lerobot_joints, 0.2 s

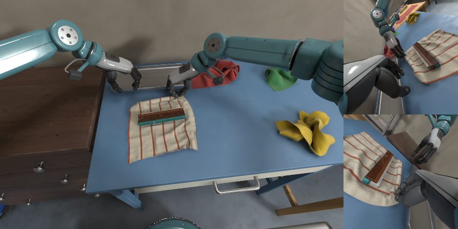R joints 95 26 -101 69 120 -46 -56, 596 -75 806, 4 2 -100, 13 99 3, 0, tips 15 42 122, 21 55 124, 4 55 124. L joints 94 34 -88 77 107 -55 -40, 593 106 861, 0 -1 -100, -25 97 -1, 35, tips 15 -22 124, 21 -72 125, 4 -72 125. Torso joints 217. Base. Head -6 54. Camera 179 -7 1260, 58 -6 -81, -10 -99 0
{"right_j1.pos": 94.9, "right_j2.pos": 26.1, "right_j3.pos": -101.1, "right_j4.pos": 68.7, "right_j5.pos": 120.0, "right_j6.pos": -46.1, "right_j7.pos": -55.7, "right_grip.pos": 0, "right_thumb_x.pos": 15.2, "right_thumb_y.pos": 41.5, "right_thumb_z.pos": 121.9, "right_index_x.pos": 20.8, "right_index_y.pos": 54.9, "right_index_z.pos": 124.1, "right_middle_x.pos": 4.1, "right_middle_y.pos": 55.2, "right_middle_z.pos": 123.5, "left_j1.pos": 93.7, "left_j2.pos": 33.5, "left_j3.pos": -87.8, "left_j4.pos": 76.8, "left_j5.pos": 107.3, "left_j6.pos": -55.1, "left_j7.pos": -40.5, "left_grip.pos": 36, "left_thumb_x.pos": 15.2, "left_thumb_y.pos": -22.0, "left_thumb_z.pos": 124.1, "left_index_x.pos": 21.2, "left_index_y.pos": -71.5, "left_index_z.pos": 125.4, "left_middle_x.pos": 3.8, "left_middle_y.pos": -71.6, "left_middle_z.pos": 125.0, "t1.pos": 217.1, "forward.pos": 0.0, "left.pos": 0.0, "turn_left.pos": 0.0, "pan.pos": -5.8, "tilt.pos": 54.3}

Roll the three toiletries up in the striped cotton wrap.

{"right_j1.pos": 96.2, "right_j2.pos": 26.1, "right_j3.pos": -103.6, "right_j4.pos": 68.9, "right_j5.pos": 122.5, "right_j6.pos": -45.0, "right_j7.pos": -56.8, "right_grip.pos": 30, "right_thumb_x.pos": 15.2, "right_thumb_y.pos": 23.6, "right_thumb_z.pos": 123.9, "right_index_x.pos": 20.8, "right_index_y.pos": 69.9, "right_index_z.pos": 125.1, "right_middle_x.pos": 4.1, "right_middle_y.pos": 70.2, "right_middle_z.pos": 124.5, "left_j1.pos": 93.7, "left_j2.pos": 33.5, "left_j3.pos": -87.8, "left_j4.pos": 76.8, "left_j5.pos": 107.3, "left_j6.pos": -55.1, "left_j7.pos": -40.5, "left_grip.pos": 36, "left_thumb_x.pos": 15.1, "left_thumb_y.pos": -21.9, "left_thumb_z.pos": 124.1, "left_index_x.pos": 21.3, "left_index_y.pos": -71.5, "left_index_z.pos": 125.4, "left_middle_x.pos": 3.8, "left_middle_y.pos": -71.8, "left_middle_z.pos": 124.8, "t1.pos": 217.3, "forward.pos": 0.0, "left.pos": 0.0, "turn_left.pos": 0.0, "pan.pos": -5.7, "tilt.pos": 54.3}
